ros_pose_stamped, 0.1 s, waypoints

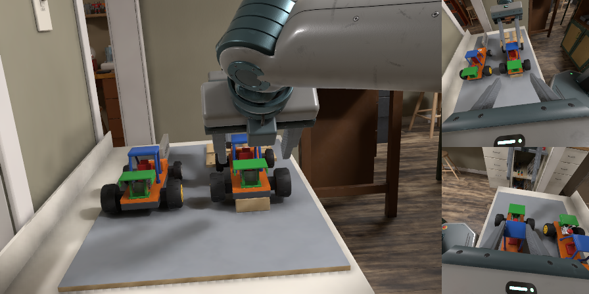R 617 -172 116, 15 76 -63, 98 -19 0, 55. L 654 19 152, -15 -75 -64, -98 19 0, 82. Camera 813 598 343, -18 -94 -29, -98 21 -7
right_pose: {position: {x: 0.6172, y: -0.1717, z: 0.1157}, orientation: {x: -0.698, y: -0.574, z: -0.330, w: 0.272}}
right_gripper: {position: 0.0548}
left_pose: {position: {x: 0.6538, y: 0.0186, z: 0.1521}, orientation: {x: 0.575, y: -0.699, z: 0.269, w: 0.329}}
left_gripper: {position: 0.0819}

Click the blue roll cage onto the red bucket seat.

right_pose: {position: {x: 0.6173, y: -0.1716, z: 0.1078}, orientation: {x: -0.699, y: -0.574, z: -0.327, w: 0.272}}
right_gripper: {position: 0.0448}
left_pose: {position: {x: 0.6548, y: 0.0187, z: 0.1517}, orientation: {x: 0.576, y: -0.699, z: 0.269, w: 0.327}}
